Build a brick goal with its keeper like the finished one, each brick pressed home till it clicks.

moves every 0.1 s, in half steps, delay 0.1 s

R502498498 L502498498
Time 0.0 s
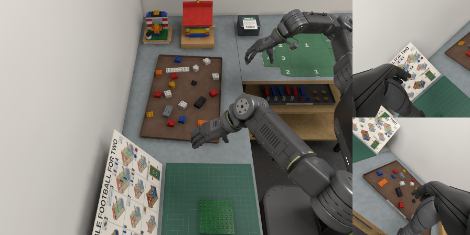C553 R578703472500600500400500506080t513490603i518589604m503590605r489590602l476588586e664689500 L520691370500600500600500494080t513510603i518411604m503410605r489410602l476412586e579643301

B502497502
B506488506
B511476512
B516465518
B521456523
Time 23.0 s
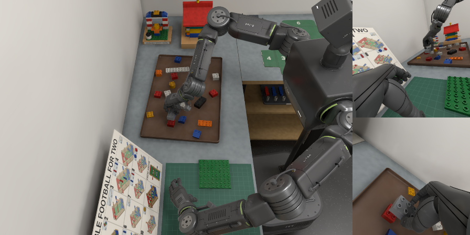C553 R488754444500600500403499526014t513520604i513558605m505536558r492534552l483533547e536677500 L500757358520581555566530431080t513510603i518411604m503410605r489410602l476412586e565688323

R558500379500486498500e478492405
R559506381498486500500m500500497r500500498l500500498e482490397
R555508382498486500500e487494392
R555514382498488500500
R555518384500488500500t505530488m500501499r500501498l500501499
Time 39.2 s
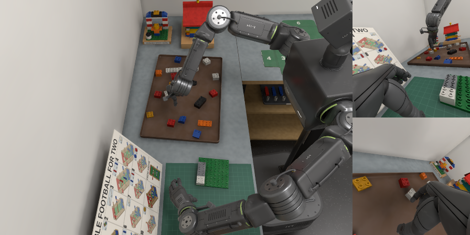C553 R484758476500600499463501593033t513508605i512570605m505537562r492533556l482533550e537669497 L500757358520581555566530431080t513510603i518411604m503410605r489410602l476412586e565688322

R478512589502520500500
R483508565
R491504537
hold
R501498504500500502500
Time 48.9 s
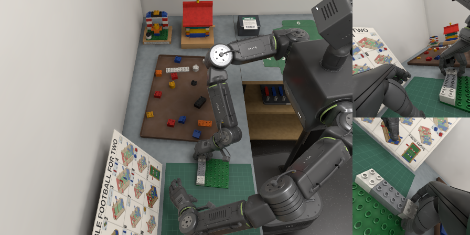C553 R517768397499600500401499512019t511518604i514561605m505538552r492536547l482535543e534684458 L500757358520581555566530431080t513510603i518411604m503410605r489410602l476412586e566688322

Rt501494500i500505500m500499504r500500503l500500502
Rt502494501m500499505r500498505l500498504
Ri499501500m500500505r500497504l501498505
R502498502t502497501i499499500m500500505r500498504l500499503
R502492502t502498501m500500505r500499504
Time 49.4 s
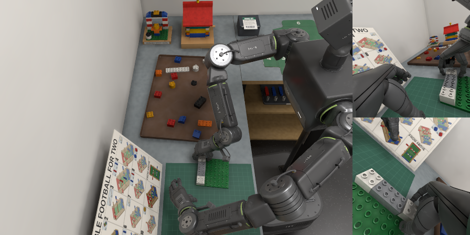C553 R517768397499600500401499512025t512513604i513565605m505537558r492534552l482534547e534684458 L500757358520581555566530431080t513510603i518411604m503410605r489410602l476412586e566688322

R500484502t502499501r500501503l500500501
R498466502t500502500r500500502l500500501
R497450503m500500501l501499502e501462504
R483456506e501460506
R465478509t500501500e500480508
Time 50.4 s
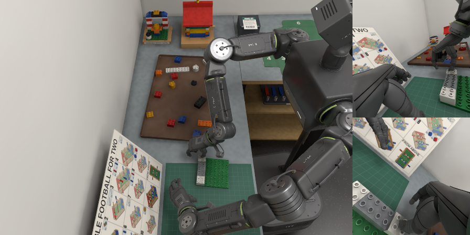C553 R511763398499600500401499512024t512514605i513564605m505537562r492534555l482533550e534680460 L500757358520581555566530431080t513510603i518411604m503410605r489410602l476412586e566688322

R503532503
R500534502
hold
hold
R501530504t503498502
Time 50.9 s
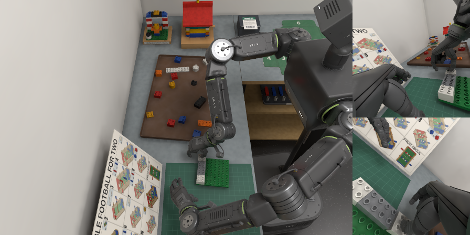C553 R511764398501600499401501512023t510515603i513564605m505537562r492534555l482533550e534681460 L500757358520581555566530431080t513510603i518411604m503410605r489410602l476412586e565689323

R501506504t504499502
R503478503t505499502e503474495
R502472502e505466493
R504474501e505468493
Rt499500500e503486493
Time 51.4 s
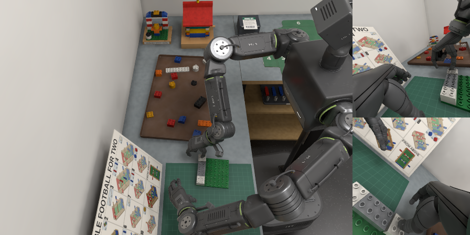C553 R510761398500600500401500512024t515514605i513564605m505537562r492534555l482533550e534678460 L499758358520581555566530431080t513510603i518411604m503410605r489410602l476412586e565689322

hold
Rt498501499
hold
R500498502
R502502502
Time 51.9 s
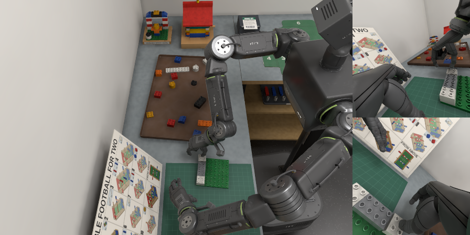C553 R511760398499600500401499512023t513515604i513564605m505537562r492534555l482533550e534676460 L500757358520581555566530431080t513510603i518411604m503410605r489410602l476412586e566688322

R502510502
R500522502
R500530502
R500534502
R502538502
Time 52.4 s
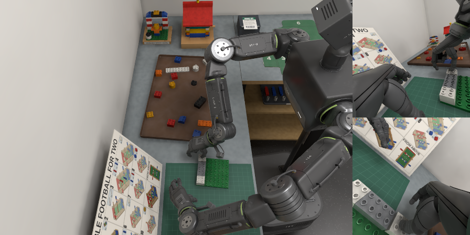C553 R511764398499600500401499512023t510515604i513564605m505537562r492534555l482533550e534678459 L500757358520581555566530431080t513510603i518411604m503410605r489410602l476412586e566688322

R502546502
Rt503499502
Rt504498503
R494504499500500500500t505496504i500501500
Rt506495504
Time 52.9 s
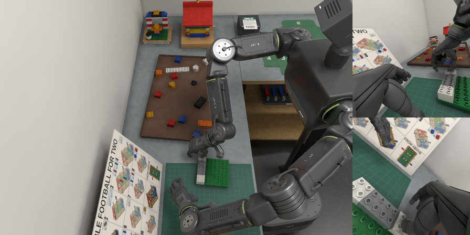C553 R511764398502600499401502512021t510517602i513564605m505537562r492534555l482533550e534680459 L501757358520581555566530431080t513510603i518411604m503410605r489410602l476412586e565689323

Rt506494503
Rt508497501
Rt509499501
R506508501 L504498501
R504506501t507498500
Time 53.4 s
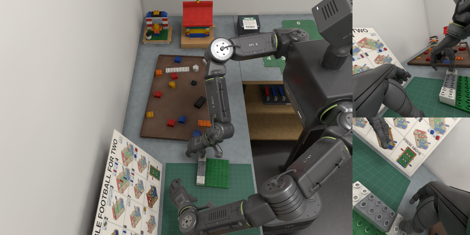C553 R510763397502600499401502512024t512514606i512565605m505537562r492534555l482533550e534679460 L500757358520581555566530431080t513510603i518411604m503410605r489410602l476412586e566688322

R502504502
hold
R502502502
Rt503500499
R502496502
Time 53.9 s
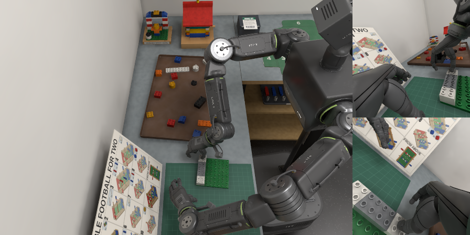C553 R510764398501600499401501512026t515512605i512565605m505537562r492534555l482533550e534679460 L500757358520581555566530431080t513510603i518411604m503410605r489410602l476412586e566688322

R502490502t502500499
R502482502t500500499
R502480502t497501500
R507484484t496501500
R518492461502502502500e507520464
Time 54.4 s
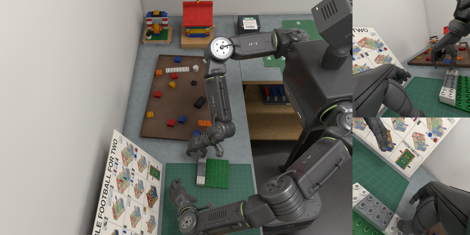C553 R511761397501600499401501512025t514513604i512565605m505537562r492534555l482533550e534678460 L500757358520581555566530431080t513510603i518411604m503410605r489410602l476412586e566688322

R526500439503504503500e509546455
R531508432e510568453 Le499504504
R522520448e511566465
R513532475e508558482
R505534495e505546495
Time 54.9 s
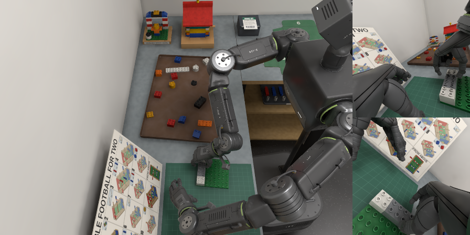C553 R515763385499600501401499514025t513514604i512565605m505537562r492534555l482533550e536687452 L500757357520581555566530431080t513510603i518411604m503410605r489410602l476412586e566688322

R502530502e503536497
R500520502e502522502
hold
hold
hold
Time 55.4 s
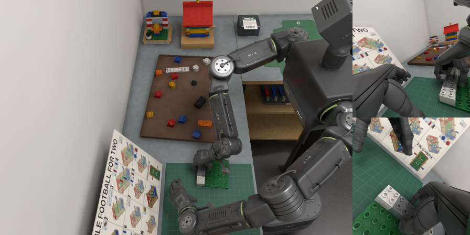C553 R515768385499600500401499513025t513514604i512565605m505537562r492534555l482533550e537694452 L500757358520581555566530431080t513510603i518411604m503410605r489410602l476412586e566688322

Ri500499500
R502498502t500504500i500495500
hold
Rt500504500i500495500
Rt500504500i500495500
Rt500499500i500495500
Rt499500500i500498500
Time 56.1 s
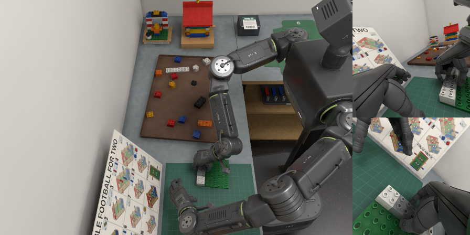C553 R515768385499600500401499513018t513517604i512559606m505537562r492534555l482533550e537694452 L500757358520581555566530431080t513510603i518411604m503410605r489410602l476412586e566688322

Rt501513498i502487497m500500499r500500499l500500499
Rt502525493i504477491m500500497r500500497l500500498
Rt503531489i505471487
Rm500500497l501500498
Rt503531489i504471487m500500497r500500498l501500498 L502498498
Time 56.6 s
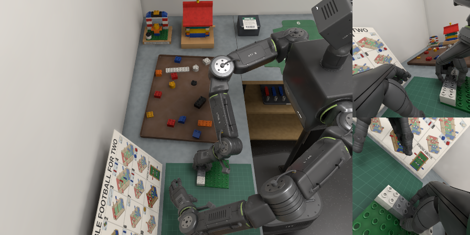C553 R515768385499600500401499514015t513519604i513557605m505537559r492534553l482533548e537694452 L500757358520581555566530431080t513510603i518411604m503410605r489410602l476412586e566688322

Rr500500498 L502498491
R502498498500496500500m500500497r500500498l500500498 L501498484
R500498490500494500500e503512495 L501498477
R500498482500488500500m500500498r500500498l500500498e503516497 L500498473
R501500475500486500500m500500498r500500498l500501498e506518491 L502498473
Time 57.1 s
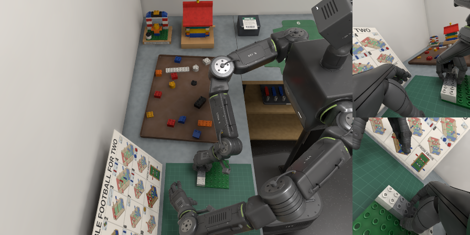C553 R515768383499600500400499510015t512519604i513556605m506537555r492533550l482533545e537695451 L500757354520581555566530431080t513510603i518411604m503410605r489410602l476412586e566690322

R500500471500484500500e507518492 L501498475
R500498471500484500500e507518486 L502498479
R500498473500484500500t504531488m500501499r500501499l500501499e507518492 L501498487
R501498477498486500500e506520491
R501500485 L502498500
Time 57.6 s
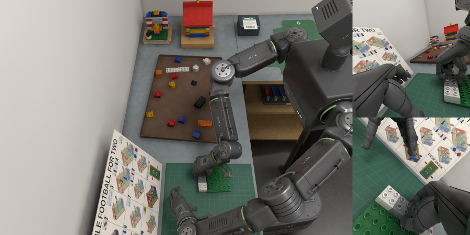C553 R515768377500600501400500499015t512519604i513556605m506538553r492534548l482534543e538698449 L499757349520581555566530431080t513510603i518411604m503410605r489410602l476412586e566691322

hold
Rr499501499
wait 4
L503498503
L503498505
hold
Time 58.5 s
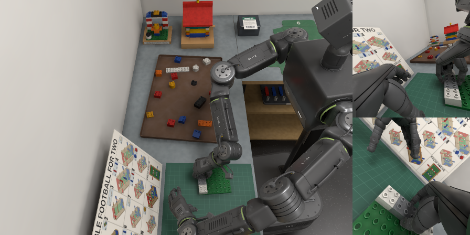C553 R515768376500600500400500496016t512519604i513557605m506538553r491535547l482535543e538699449 L499757349520581555566530431080t513510603i518411604m503410605r489410602l476412586e566692323

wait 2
Rt503521494i503480493r500501500
Rt501505499i501495499r500501500
Rt500499500i500501500r500499500
Rt500499500i500501500r500499500
Rt500498500i500501500
R500498502t500498500i500502500
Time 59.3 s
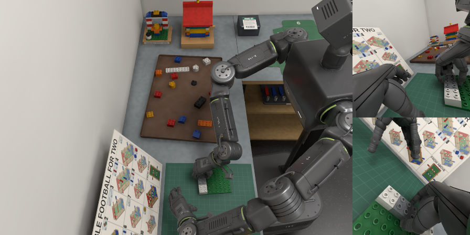C553 R515768376500600500400500496019t512517604i512559605m506538553r492535547l482535543e538699449 L499757349520581555566530431080t513510603i518411604m503410605r489410602l476412586e566691323

Rt501494500i501507500m500499502r500500501l500500501
Rt501493500i501509500m500499505r500501504l500499504
Rt500495500i500506500m500498506r500500504
Rt500499500m500499506
Rm500500504r500498503l501498503
Rm500501503r500498503l501499503
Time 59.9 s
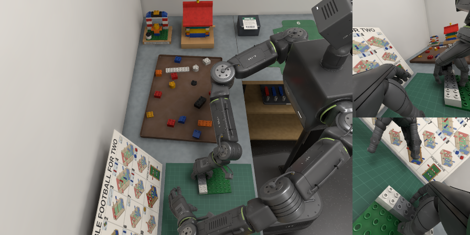C553 R515768376500600500400500496029t512510604i513567605m506536559r492535551l482534546e538699449 L499757349520581555566530431080t513510603i518411604m503410605r489410602l476412586e566691323

R502498502
R502496502500498500500r500500502
R502492508l500500501e498512511
R500492531r500501501e491516535
R501494553500498500500e485508552
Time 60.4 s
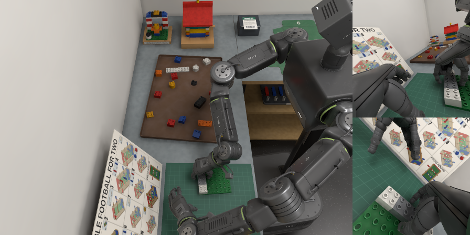C553 R515767376500600500400500496029t512511604i512567605m506537562r492533555l482533550e538701451 L499757349520581555566530431080t513510603i518411604m503410605r489410602l476412586e566691322

R500496566e481488555
R499498564e482474551
R501498541e489478527
R502498520
hold
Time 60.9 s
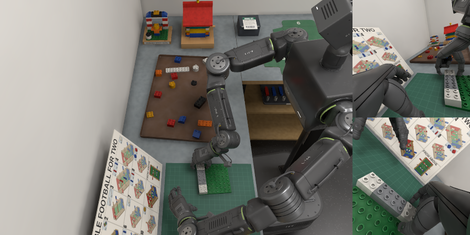C553 R515767387499600500400499495029t512511604i512567605m506537562r492534555l482532550e535697461 L499757349520581555566530431080t513510603i518411604m503410605r489410602l476412586e566691322

hold
hold
Rt500504500i500496500
Rt500505500i500495500
Rt500505500i500495500
Rt500504500i500495500
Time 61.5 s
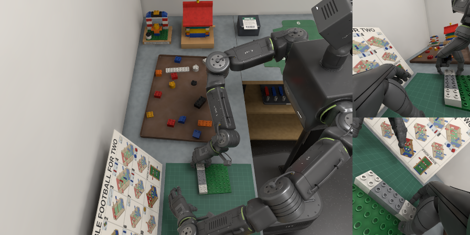C553 R515767388500600500400500495023t513514605i512564605m506537562r492534555l482532550e535697461 L499757349520581555566530431080t513510603i518411604m503410605r489410602l476412586e566691323

Rt500504500i500495500
Rt500504500i500495500
Rt500504500i500495500
Rt500507498i501492498
Rt502519495i503481494m500500498r500500498l500501498
Rt503529489i505472488m500500497l501500498
Rt503530489i505472488r500500497l501500498
